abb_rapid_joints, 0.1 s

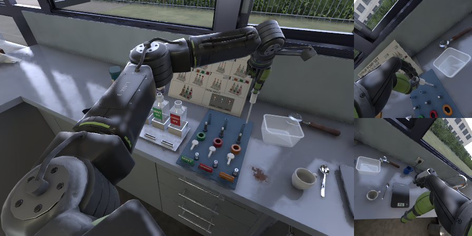R joints 98 23 -61 80 -120 100 -133, 585 -108 372, 0 0 -100, 100 0 0, 96, tips 15 -12 123, 21 106 124, 4 106 125, -13 107 122, -28 104 102. L joints 99 38 -90 71 65 -76 56, 658 278 247, 0 0 -100, -94 -35 0, 12, tips 15 -32 124, 23 -59 125, 6 -60 126, -9 -41 57, -21 -41 51. Torso joints 451. Base. Head 48 41. Camera 82 64 578, 50 56 -66, 74 -67 0
T_ROB_R: MoveAbsJ [97.7,22.8,-60.8,80.0,-119.8,100.3,-132.5], vmax, fine, tool0;
T_ROB_R: g_MoveTo 96.0;
T_ROB_R: Set_thumb [15.0,-12.0,123.1];
T_ROB_R: Set_index [21.1,105.6,124.2];
T_ROB_R: Set_middle [4.0,106.3,125.3];
T_ROB_R: Set_ring [-12.5,106.7,121.6];
T_ROB_R: Set_little [-28.1,104.4,102.2];
T_ROB_L: MoveAbsJ [99.3,38.1,-89.6,71.5,64.7,-76.3,55.8], vmax, fine, tool0;
T_ROB_L: g_MoveTo 12.4;
T_ROB_L: Set_thumb [15.3,-32.1,124.4];
T_ROB_L: Set_index [23.5,-58.9,125.1];
T_ROB_L: Set_middle [5.6,-60.0,125.7];
T_ROB_L: Set_ring [-9.5,-41.2,57.3];
T_ROB_L: Set_little [-21.5,-41.1,51.5];
Set_torso [451.0];
Set_base [0.0,0.0,0.0];
Set_head [48.1,40.8];

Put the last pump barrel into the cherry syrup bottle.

T_ROB_R: MoveAbsJ [97.8,22.8,-60.8,80.1,-119.8,100.3,-132.5], vmax, fine, tool0;
T_ROB_L: MoveAbsJ [99.6,39.1,-89.5,72.7,64.9,-76.7,55.8], vmax, fine, tool0;
T_ROB_L: g_MoveTo 0.0;
T_ROB_L: Set_thumb [15.7,-46.1,120.4];
T_ROB_L: Set_index [22.6,-53.0,123.2];
T_ROB_L: Set_middle [5.5,-52.6,122.8];
T_ROB_L: Set_ring [-10.0,-41.7,56.4];
T_ROB_L: Set_little [-21.1,-41.0,51.6];
Set_base [0.0,0.1,0.0];
